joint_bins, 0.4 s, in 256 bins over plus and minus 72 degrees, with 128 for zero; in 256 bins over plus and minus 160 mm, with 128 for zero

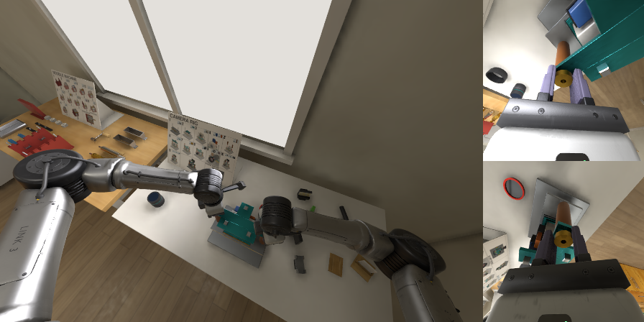R joints 59 26 -77 121 -115 102 161, 378 -53 208, 0 0 -100, -95 -31 0, 29. L joints 87 38 -106 117 79 -75 -165, 431 136 207, 0 0 -100, -92 -40 0, 27. Torso joints 458. Base. Camera 233 12 779, 59 9 -80, 16 -99 0

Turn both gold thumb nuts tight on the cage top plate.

127 128 129 128 128 128 133 106 128 128 128 128 128 128 128 114 128 128 128 128
